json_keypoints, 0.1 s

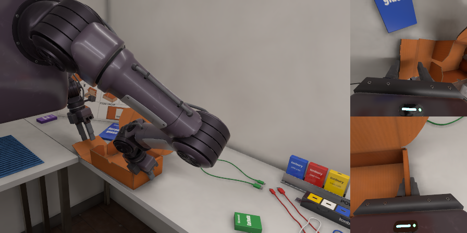R 422 -104 820, 52 0 -85, 1 -100 1, 9. L 407 236 848, 11 -36 -92, 2 -93 37, 49. Base. Camera -207 -679 1387, 74 57 -37, 63 -77 8
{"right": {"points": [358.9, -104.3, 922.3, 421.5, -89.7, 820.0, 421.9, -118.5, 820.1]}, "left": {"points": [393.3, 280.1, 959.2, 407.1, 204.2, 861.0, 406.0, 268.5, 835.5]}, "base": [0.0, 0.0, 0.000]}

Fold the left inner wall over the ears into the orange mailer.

{"right": {"points": [356.8, -101.6, 917.7, 422.1, -91.4, 817.0, 422.3, -111.8, 817.2]}, "left": {"points": [392.8, 281.6, 965.4, 407.6, 192.3, 879.7, 406.8, 250.3, 845.6]}, "base": [0.0, 0.1, 0.000]}
